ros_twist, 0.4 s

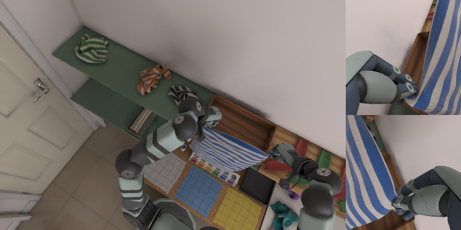R 479 -107 737, 0 11 -99, 80 59 6, 0, tips 14 43 104, 19 48 107, 2 38 104, -11 38 102. L 474 137 730, -1 -10 -100, -84 55 -5, 0, tips 16 -38 105, 18 -45 106, 3 -38 106, -10 -38 102. Base. Camera 130 148 1431, 39 17 -91, 52 -85 6

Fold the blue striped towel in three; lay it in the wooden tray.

right_twist: {linear: {x: 0.000, y: 0.001, z: 0.000}, angular: {x: 0.00, y: 0.00, z: 0.00}}
right_gripper: {position: 0.000}
right_thumb: {thumb_x: 0.000, thumb_y: 0.000, thumb_z: 0.000}
right_index: {index_x: 0.000, index_y: 0.000, index_z: 0.000}
right_middle: {middle_x: 0.000, middle_y: 0.000, middle_z: 0.000}
right_ring: {ring_x: 0.000, ring_y: 0.000, ring_z: 0.000}
left_twist: {linear: {x: 0.000, y: 0.001, z: 0.000}, angular: {x: 0.00, y: 0.00, z: 0.00}}
left_gripper: {position: 0.000}
left_thumb: {thumb_x: 0.000, thumb_y: 0.000, thumb_z: 0.000}
left_index: {index_x: 0.000, index_y: 0.000, index_z: 0.000}
left_middle: {middle_x: 0.000, middle_y: 0.000, middle_z: 0.000}
left_ring: {ring_x: 0.000, ring_y: 0.000, ring_z: 0.000}
cmd_vel: {linear: {x: 0.000, y: 0.000}, angular: {z: 0.000}}
